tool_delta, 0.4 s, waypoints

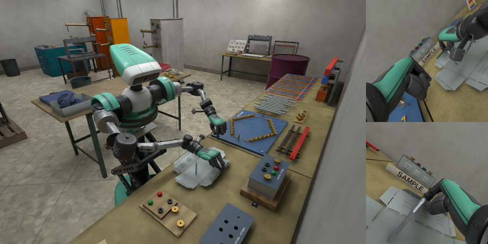R 183 686 766, 50 78 -38, 61 -63 -49, 0, tips 15 44 121, 23 53 126, 7 53 125, -10 43 56, -22 42 51. L 196 637 974, 16 94 -31, -42 35 84, 0, tips 21 -44 80, 18 -48 125, 6 -44 75, -10 -40 66, -22 -39 60. Base. Camera 721, -1 48 88, 100 1 0

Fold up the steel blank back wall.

R499502503527499500500t500499500i501502500m499502500r500500500l500500500 L500499500t500500500i500500500m500500500r499500501l500500500 B500500500
